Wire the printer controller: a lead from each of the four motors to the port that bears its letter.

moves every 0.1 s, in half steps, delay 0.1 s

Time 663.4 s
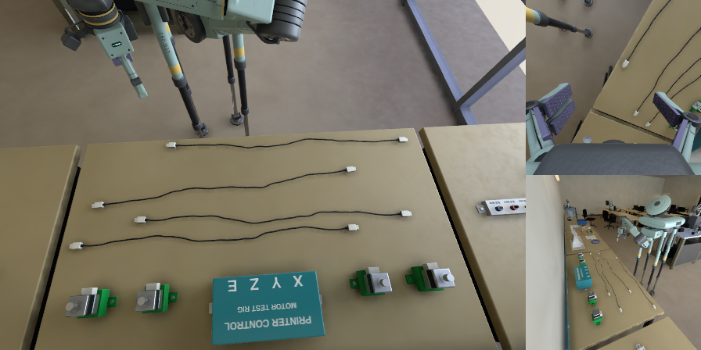C565 R421617370496600496554499416120e509584382

hold
B504502500
B513506500
B526511500
B538516500
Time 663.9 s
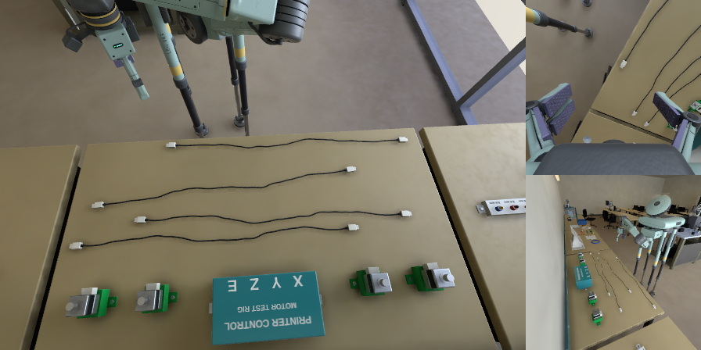C565 R424617367496600496554499416120e511584380

B547520500
B552522501
B555524501
B555524500
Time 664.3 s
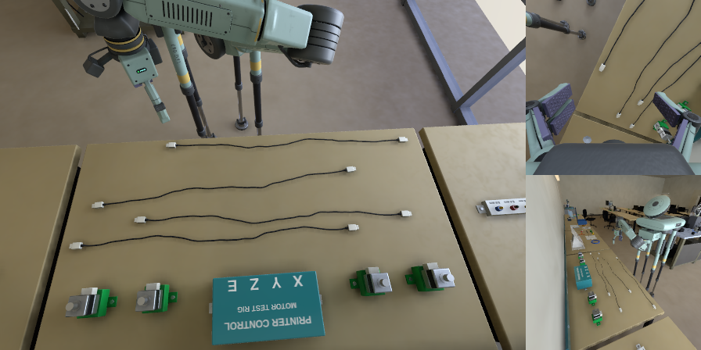C565 R439617350496600496554499416120e525584365

B551522500
B545519500
B536515500
B524510500
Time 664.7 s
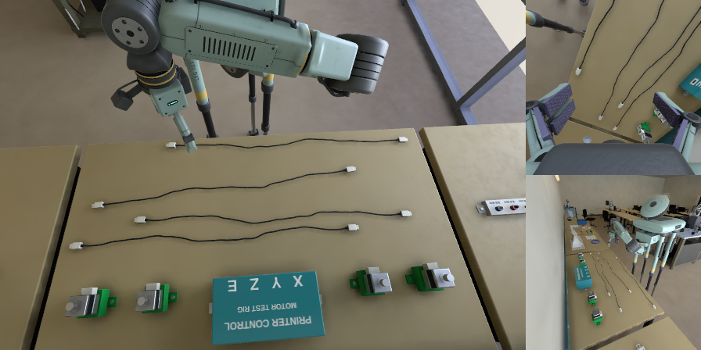C565 R455617332496600496554499416120e542584346

B512505500
hold
hold
hold
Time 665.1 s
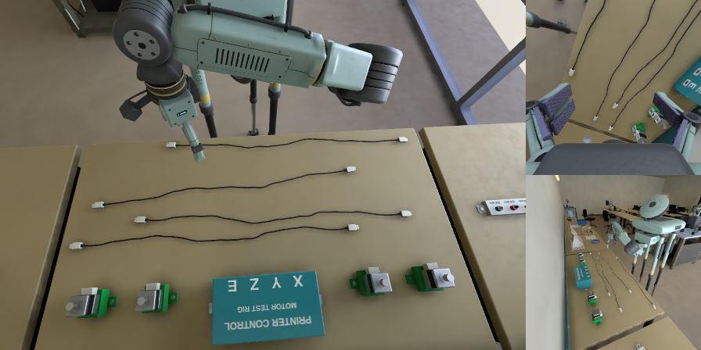C565 R458617329496600496554499416120e547584341

hold
hold
hold
E496502
E478510
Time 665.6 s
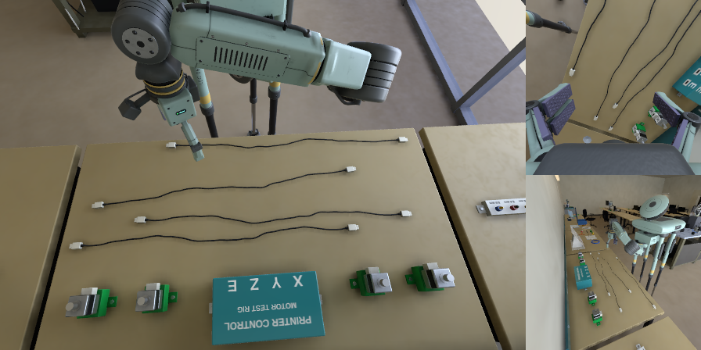C565 R458617329496600496554499416120e546584341

E454521
E436529
E439528
E460518
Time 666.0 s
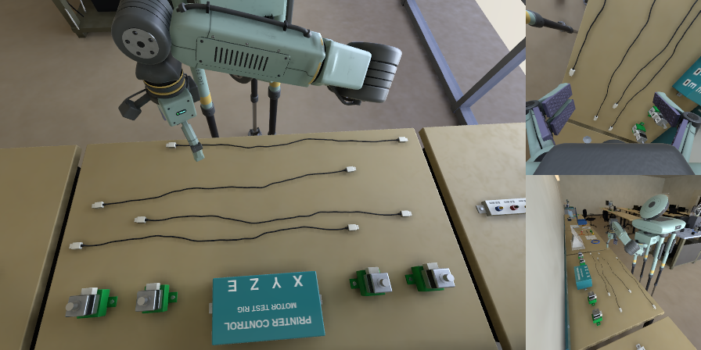C565 R458617329496600496554499416120e546584341

hold
hold
hold
hold
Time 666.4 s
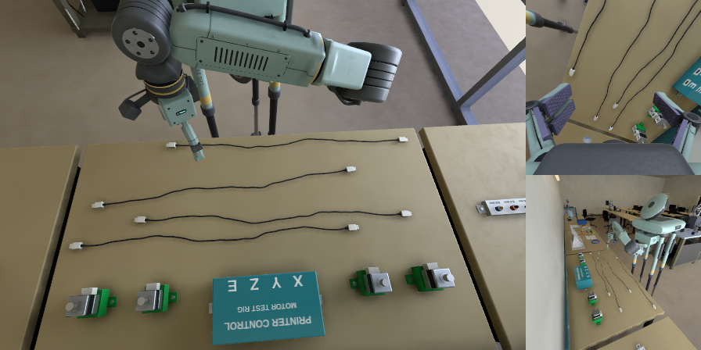C565 R458617329496600496554499416120e546584341

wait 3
R500500500500498500500
R502500498500494500500
R504500494500490500500
R507502492500484502500
R507502490500478502500e508506503
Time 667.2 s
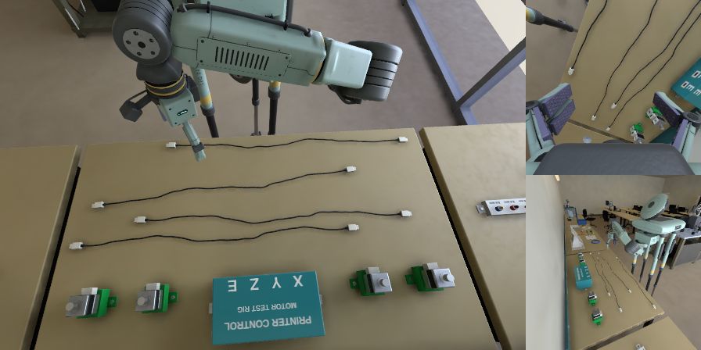C565 R459617328496600496557499418120e547583342

R509502491500474502500e506506502
R511502489500470502500e508504507
R513502485500464502500e511502511
R515502483500458502500e511502511
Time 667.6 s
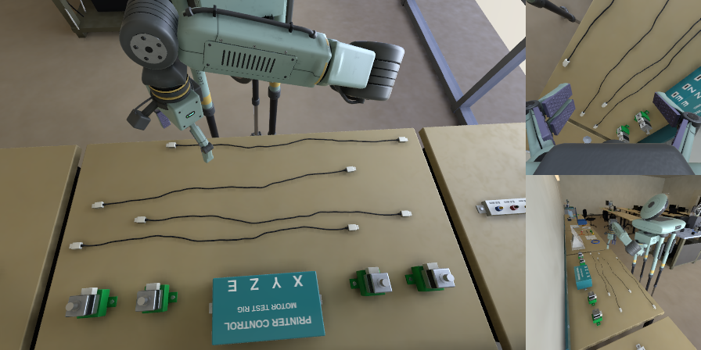C565 R461618326495600495572500431120e548584343

R517504481500454502500e513504511
R521504481500450504500e517504515
R523504480500446504500e519504517
R526504478498442504500e517504517
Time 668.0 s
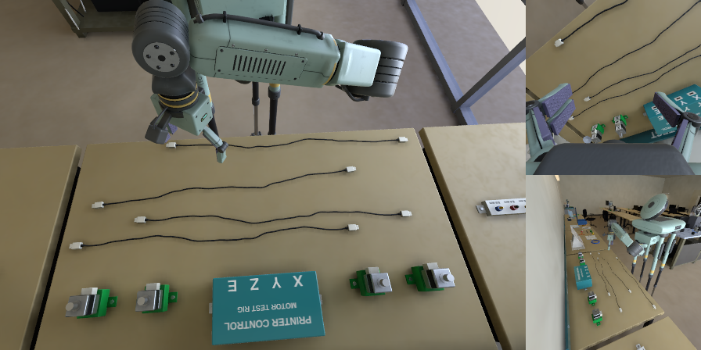C565 R464618322495600494591502459120e551585345

R528504476498438506500e519506519
R528504478500436506500e519504519
R532504476500430506500e519504521
R536506474500426506500e518504523
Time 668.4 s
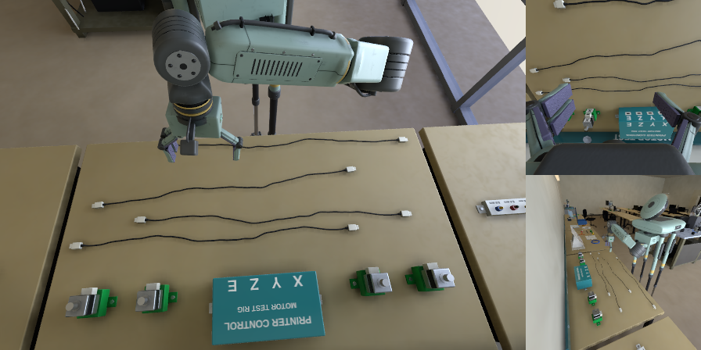C565 R470619317495599490600506504120e555586349

R538506474499424508500e520508523
R540504475499420510500e520508525
R542504477499420510500e520506527
R544506475499416510500e520506527
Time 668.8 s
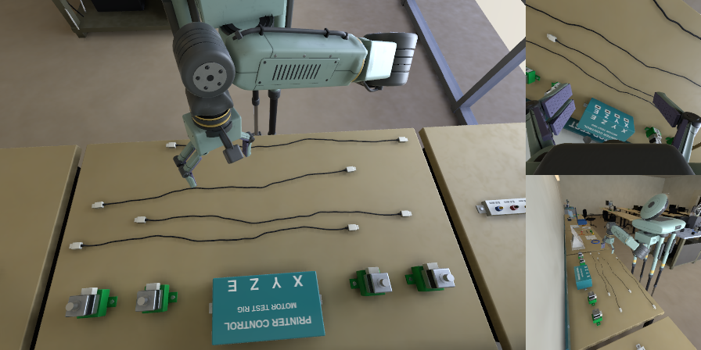C565 R478620312495599487581511558120e560588355

R548506475499414510500e518506527
R550506477497414510500e518506529
R550506479497414510500e518504531
R551508481497414512500e518506531
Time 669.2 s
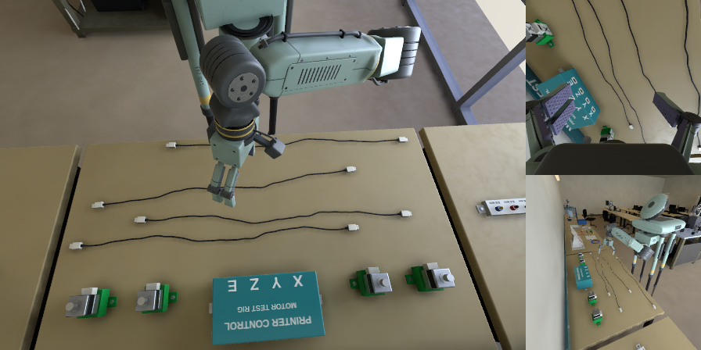C565 R489622306497599484529516594120e564589361

R553508484497412514500e518508533
R555508484497410514500e518508535
R557506486495410514500e514506533
R557506488495410514500e516506535
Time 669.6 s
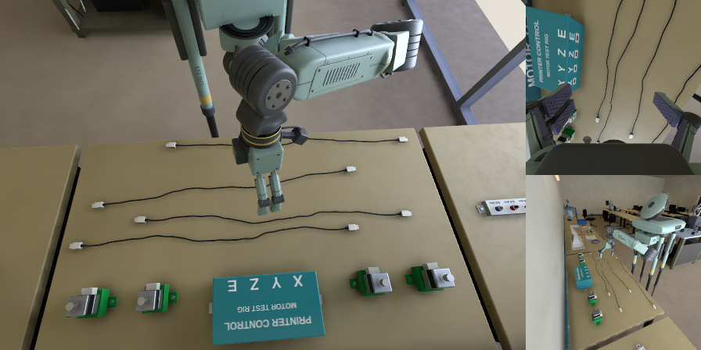C565 R500623302499598480464518591120e568591368

R557506490495412514500e514506533
R559508490495414514500e514508533
R557508492495416514500e514506535
R556506496493418516500e510504535
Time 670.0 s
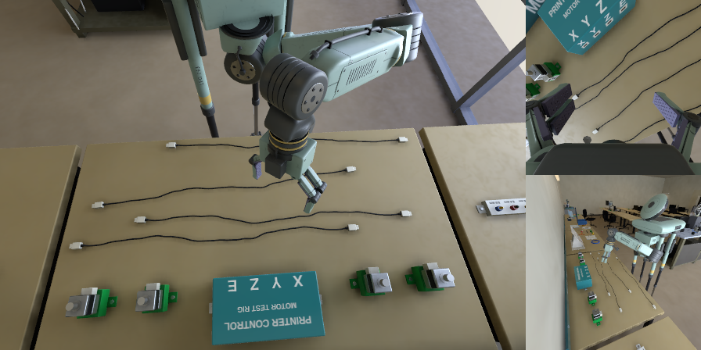C565 R513625300503597477413514548120e571592376

R556506498493418514500e510506533
R556506500493420514500e510506533
R554508502491424513500e508506533
R552506504491426513500e508506533
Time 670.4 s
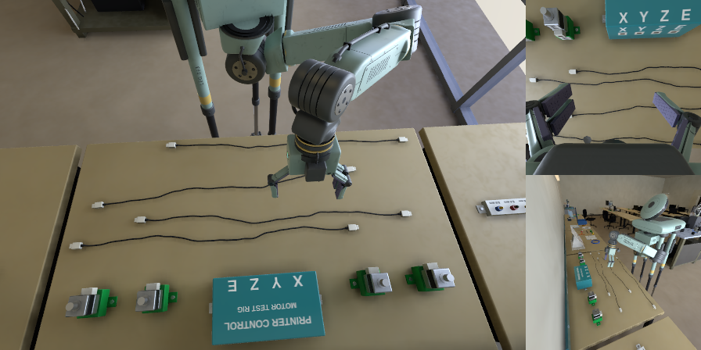C565 R525626299507597475401504488120e573594383

R550506503491430513500e506506530
R548506503491432513500e504504528
R548506505491436511500e504504528
R544504507493440512500e504504526
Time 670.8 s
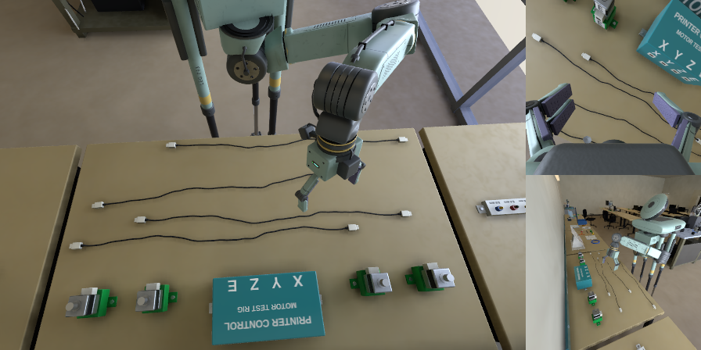C565 R536628300511596474421492439120e575595390

R541506509493444512500e502504524
R538506507491450509500e503504522
R536504506491454507500e503504520
R532504508493456508500
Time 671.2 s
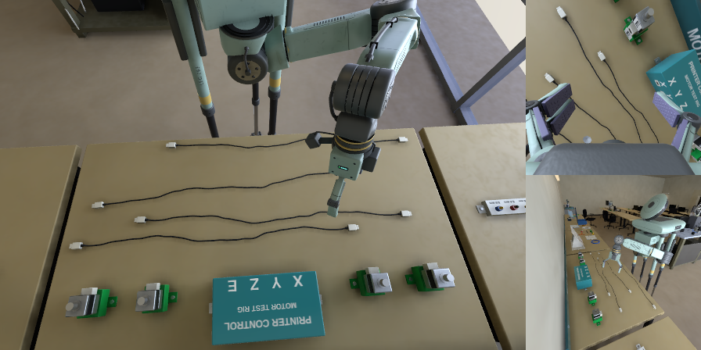C565 R545629302514595473455482413120e576596395

R528504508493460508500
R526502508494466506500
R522502505496472506500
R518502505496476504500
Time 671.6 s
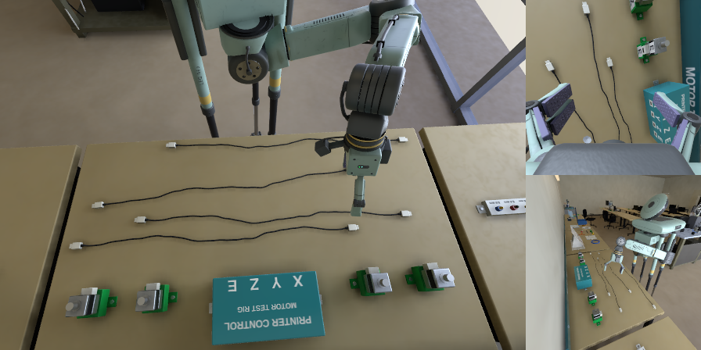C565 R552630303517595473484476404120e576597400

R514502505496480504500
R510502503498486502500
R506500500498492502500
R504500500
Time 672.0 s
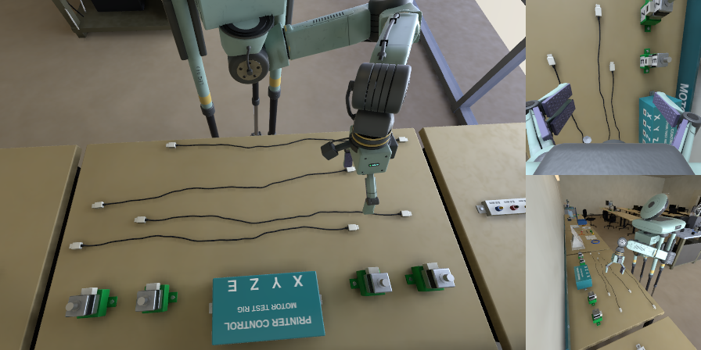C565 R555630304518595473500473404120e576597401

R502500502500498500500
hold
hold
R501522492500500500460
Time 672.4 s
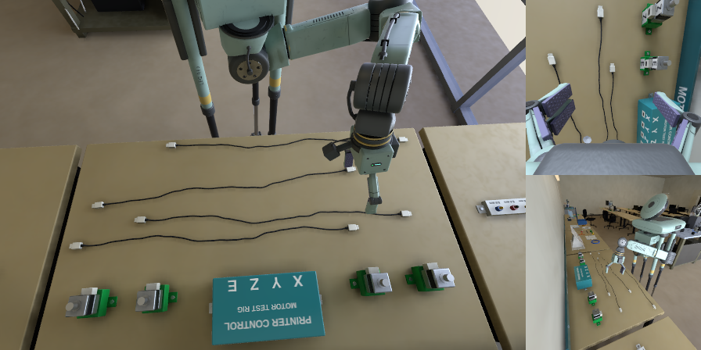C565 R555630304519595473502472404120e576597402

R503544486500500500460
R505556484500500500460
R505558484500500500460
R505556484498500500460
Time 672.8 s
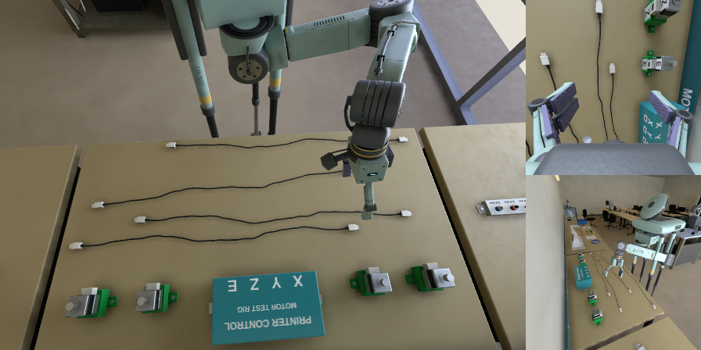C565 R556638302519595473502473404107e577601400

R505556484498500500460e504522494
R505556484498500502460
R503556484500500502464
R503552486500498500500
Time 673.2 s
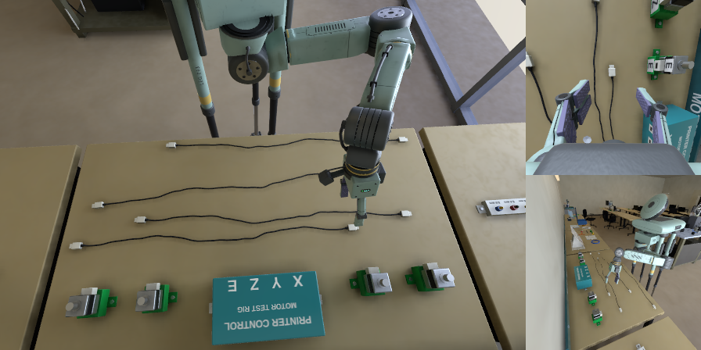C565 R557650299518594473502472404071e579606399

R503542488
R503526492
hold
hold
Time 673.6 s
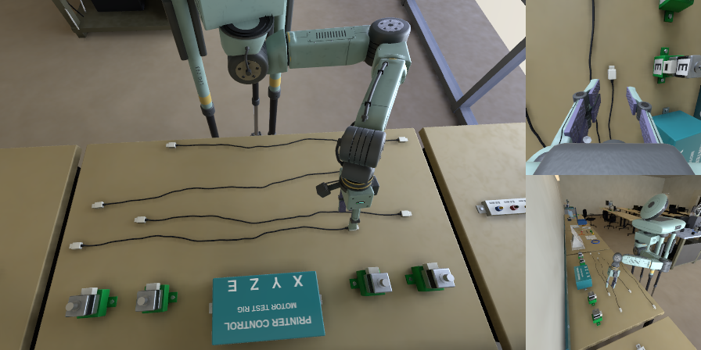C565 R558659296518594473503472404044e579611396

hold
hold
R504512496508500507490
R509524491517500513500
R509536485527500518500e497504450
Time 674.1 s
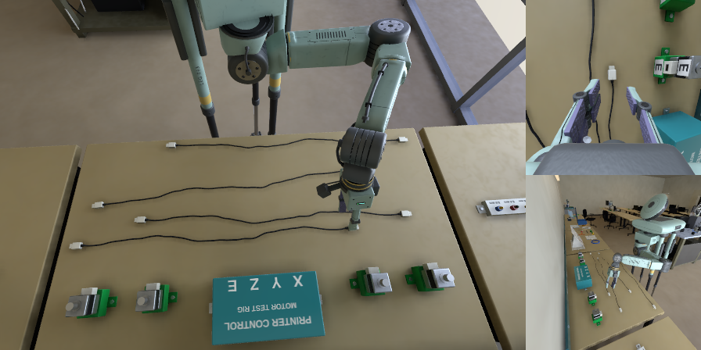C565 R558660296517595474503474404044e579612396

R511540485531500518500
R509538487527498516500
R509536491519498513500
R504532494509500509500
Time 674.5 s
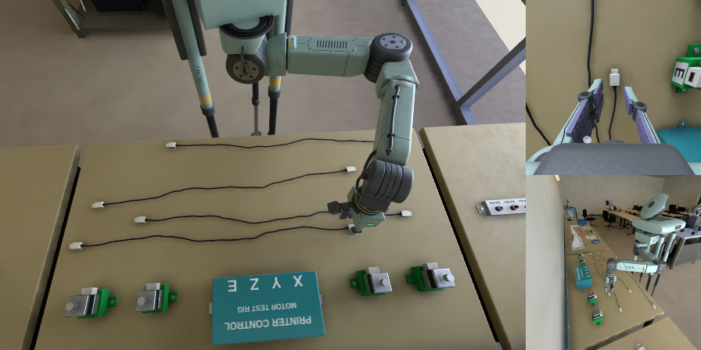C565 R560668293504600495506495400034e579614384

R502530498504500502500
R500518498
R500504500500500500500
R500504500500500500466
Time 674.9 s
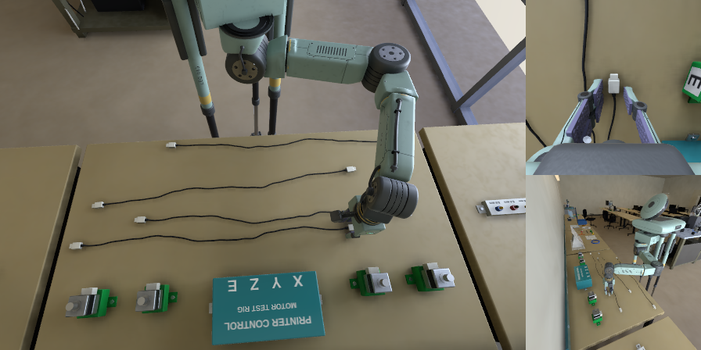C565 R561674292500600500506500400034e578617381

hold
hold
hold
hold
